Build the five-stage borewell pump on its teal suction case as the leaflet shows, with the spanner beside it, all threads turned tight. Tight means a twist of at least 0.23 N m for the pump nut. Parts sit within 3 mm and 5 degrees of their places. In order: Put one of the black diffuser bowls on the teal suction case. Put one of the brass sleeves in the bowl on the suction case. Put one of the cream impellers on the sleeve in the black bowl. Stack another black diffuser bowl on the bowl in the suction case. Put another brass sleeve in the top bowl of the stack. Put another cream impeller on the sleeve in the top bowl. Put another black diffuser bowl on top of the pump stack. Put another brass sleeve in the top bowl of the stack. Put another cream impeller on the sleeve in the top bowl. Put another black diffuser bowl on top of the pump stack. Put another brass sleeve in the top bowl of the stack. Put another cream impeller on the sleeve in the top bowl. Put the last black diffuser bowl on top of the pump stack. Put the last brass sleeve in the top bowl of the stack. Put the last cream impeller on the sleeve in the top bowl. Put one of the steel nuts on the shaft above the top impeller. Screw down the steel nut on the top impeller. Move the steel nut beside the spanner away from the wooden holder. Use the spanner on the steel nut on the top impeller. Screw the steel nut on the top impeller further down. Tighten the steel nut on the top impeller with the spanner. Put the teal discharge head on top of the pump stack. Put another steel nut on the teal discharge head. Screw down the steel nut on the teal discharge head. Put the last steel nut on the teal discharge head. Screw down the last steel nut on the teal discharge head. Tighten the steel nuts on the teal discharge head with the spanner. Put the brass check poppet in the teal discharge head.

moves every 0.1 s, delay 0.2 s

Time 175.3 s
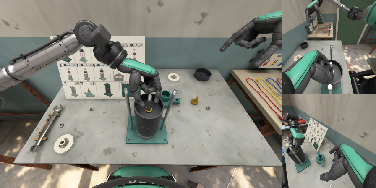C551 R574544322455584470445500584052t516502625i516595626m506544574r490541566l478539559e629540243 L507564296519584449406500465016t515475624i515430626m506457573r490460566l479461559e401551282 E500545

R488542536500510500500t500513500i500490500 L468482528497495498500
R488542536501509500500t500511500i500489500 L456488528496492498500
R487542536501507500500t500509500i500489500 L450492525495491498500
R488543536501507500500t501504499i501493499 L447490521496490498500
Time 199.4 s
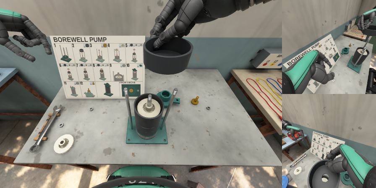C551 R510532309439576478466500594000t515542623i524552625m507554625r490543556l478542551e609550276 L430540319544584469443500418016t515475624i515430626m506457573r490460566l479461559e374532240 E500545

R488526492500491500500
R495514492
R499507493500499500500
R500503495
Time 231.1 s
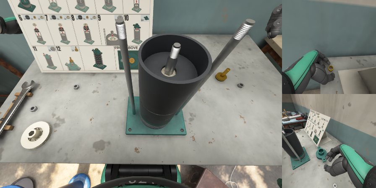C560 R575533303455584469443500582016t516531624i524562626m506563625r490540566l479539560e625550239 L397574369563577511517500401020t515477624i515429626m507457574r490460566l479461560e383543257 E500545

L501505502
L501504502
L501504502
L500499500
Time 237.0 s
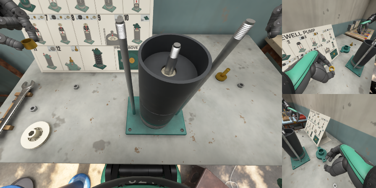C560 R575533303455584469443500582016t516531624i524562626m506563625r490540566l479539560e625550239 L444532299556577468450500413008t518471624i516440626m507455563r490457556l478458551e374517219 E500545

R500476497e498478497 L500476498t499493498e499482499
R500472497e498473498 L500472498e499483502
R500472499e498472499 L500473499e499483504
R500474501e498473498 L500474500e499483503
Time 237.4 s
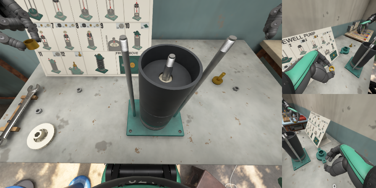C558 R575533305455584470443499582016t516531624i524562626m506563625r490540566l479539560e625551241 L445532301556577468450501413008t517471624i516440626m507455563r490457556l478458551e374519221 E500545

R500478501e498476497 L500478501e499483502
R500480501e498477497 L500480501e500483502
R500480501e498478498 L500480500e500484502
R500480500e497479499 L500480500e500485502
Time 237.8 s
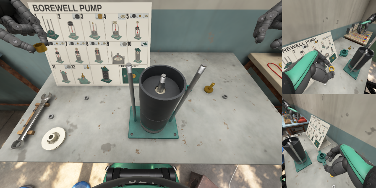C555 R575534310455584470443499582016t516531624i524562626m506563625r490540566l479539560e624552246 L444533306556577468450501413008t516471624i516440626m507455563r490457556l478458551e374524228 E500545

R500480500e497479499 L500481501e500486503
R500480501e497479499 L501480501e501486504
R500483502e497480499 L500483501e501486503
R500490501499500500500e497485497 L500489501e501487501
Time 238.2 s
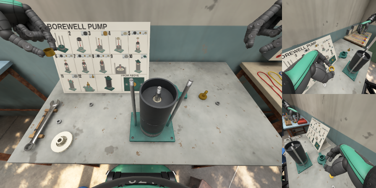C552 R575536315456584470443499582016t516531624i524562626m506563625r490540566l479539560e623552251 L444536312556577468450501413008t516471624i516440626m507455563r490457556l478458551e374529234 E500545

R500497501 L500497501499500500500e500494501
R500500501
Lt499493498
hold
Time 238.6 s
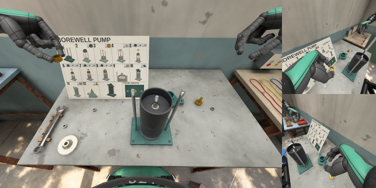C551 R575540318455584469443500582016t516531624i524562626m506563625r490540566l479539560e622556253 L444539315556577468450500413008t516471624i516440626m507455563r490457556l478458551e374533237 E500545

hold
L509500497500503500500
L520502495500507500500
L534504493500512500500
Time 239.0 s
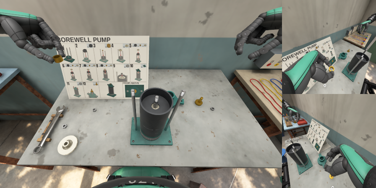C551 R575540318455584469443500582016t516531624i524562626m506563625r490540566l479539560e622556252 L444539315556576468450500413008t515471624i516440626m507455563r490457556l478458551e374533237 E500545

L544505491500515500500
L551506490500516500500
L553506489501515500500
L554506490500514500500
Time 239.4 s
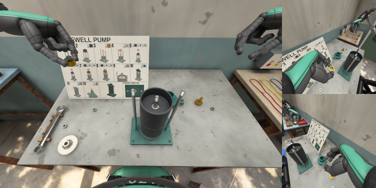C551 R575540318456584469443500582016t516531624i524562626m506563625r490540566l479539560e622556253 L456541312550576460438499421008t515471624i516440626m507455563r490457556l478458551e377542248 E500545

L554506490500513499500e527515540
L555506490500514499500e531512540
L555506490500514499500t501491498i502509497e535510539
L555506489501515500500t501489497i502511496
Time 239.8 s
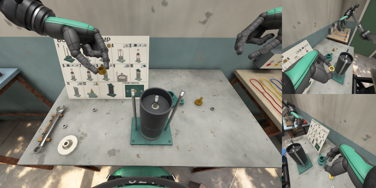C551 R575540318456584469443500582016t516531624i524562626m506563625r490540566l479539560e622556253 L480544307540576449422500438008t515471624i516440626m507455563r490457556l478458551e390552270 E500545

L553507488501515500500t501487496i502513495
L548507486501515500500t501485496i502514495
L540506487500513500500t502483495i503515494
L526505488500508499500i503516494
